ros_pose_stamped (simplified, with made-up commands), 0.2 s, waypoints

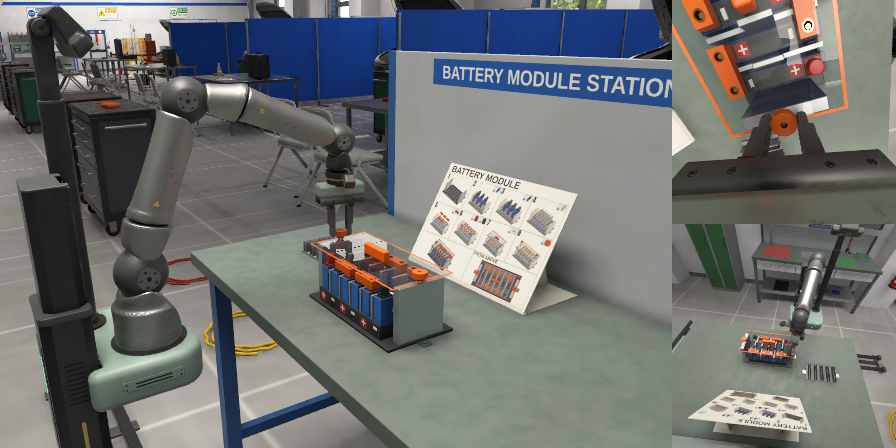R 509 -71 161, 0 0 -100, -98 20 0, 30. Base. Camera -237 -1271 634, 50 81 -31, 85 -53 -2
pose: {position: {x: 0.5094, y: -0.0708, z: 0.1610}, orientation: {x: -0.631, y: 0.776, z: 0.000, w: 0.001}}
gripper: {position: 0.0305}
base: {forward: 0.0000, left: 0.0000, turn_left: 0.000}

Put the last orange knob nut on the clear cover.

pose: {position: {x: 0.5096, y: -0.0707, z: 0.1592}, orientation: {x: -0.437, y: 0.900, z: 0.000, w: 0.001}}
gripper: {position: 0.0000}
base: {forward: 0.0000, left: -0.0002, turn_left: 0.000}
